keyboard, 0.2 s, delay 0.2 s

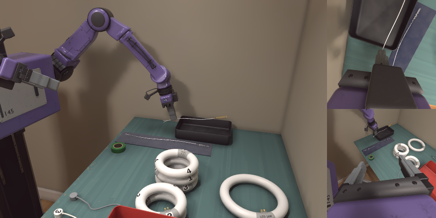R -330 207 669, 67 53 52, 69 -18 -70, 94. L 46 486 1048, 28 96 -4, -13 0 -99, 0. Base. Camera 573, 0 39 92, 100 0 0

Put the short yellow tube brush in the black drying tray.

L> d7 f4 s1 q3 j7
